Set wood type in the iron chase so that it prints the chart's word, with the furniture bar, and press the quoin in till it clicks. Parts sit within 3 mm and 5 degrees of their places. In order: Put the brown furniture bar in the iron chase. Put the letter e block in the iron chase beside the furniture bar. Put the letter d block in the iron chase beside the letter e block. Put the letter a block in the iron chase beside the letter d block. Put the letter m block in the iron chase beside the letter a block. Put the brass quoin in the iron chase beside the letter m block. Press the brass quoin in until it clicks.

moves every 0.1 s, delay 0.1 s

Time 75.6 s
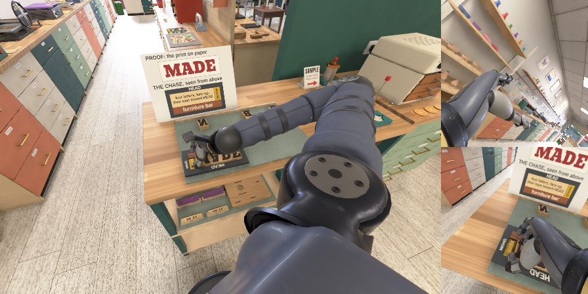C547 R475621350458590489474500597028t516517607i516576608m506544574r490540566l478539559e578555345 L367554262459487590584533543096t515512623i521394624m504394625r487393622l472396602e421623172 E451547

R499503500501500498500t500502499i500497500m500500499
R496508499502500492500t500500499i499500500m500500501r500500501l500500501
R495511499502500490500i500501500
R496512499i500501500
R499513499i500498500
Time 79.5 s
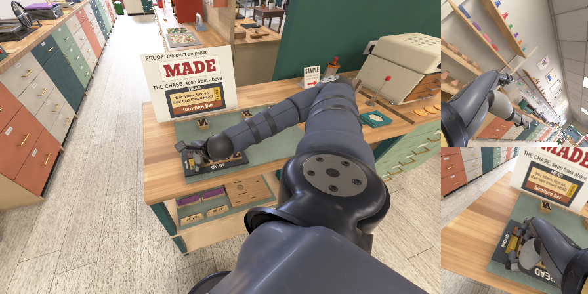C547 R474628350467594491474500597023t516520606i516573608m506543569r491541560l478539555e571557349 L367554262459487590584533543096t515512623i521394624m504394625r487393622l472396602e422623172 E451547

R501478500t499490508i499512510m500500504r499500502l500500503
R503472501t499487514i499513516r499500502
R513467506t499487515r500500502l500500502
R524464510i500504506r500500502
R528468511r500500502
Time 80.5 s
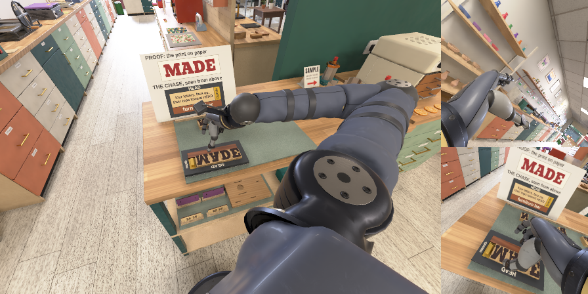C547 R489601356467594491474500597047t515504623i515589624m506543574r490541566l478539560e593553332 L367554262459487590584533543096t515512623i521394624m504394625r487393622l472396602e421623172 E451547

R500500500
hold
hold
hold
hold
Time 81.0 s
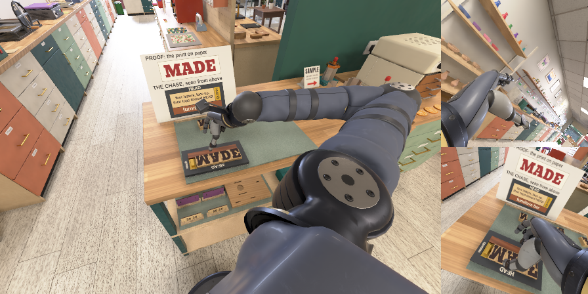C547 R489602356467594491474500597047t515504623i515589624m506543574r490541566l478539560e593553332 L367554262459487590584533543096t515512623i521394624m504394625r487393622l472396602e422623172 E451547

hold
hold
hold
hold
hold
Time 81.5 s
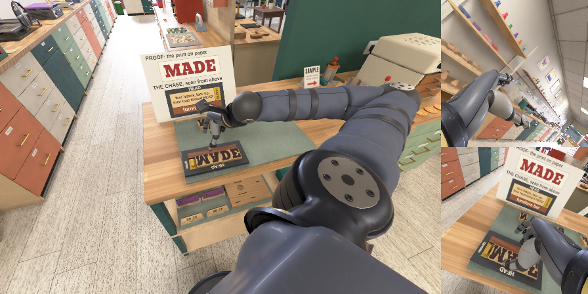C547 R489602356467594491474500597047t515504623i515589624m506543574r490541566l478539560e593553332 L367554262459487590584533543096t515512623i521394624m504394625r487393622l472396602e422623172 E451547

done
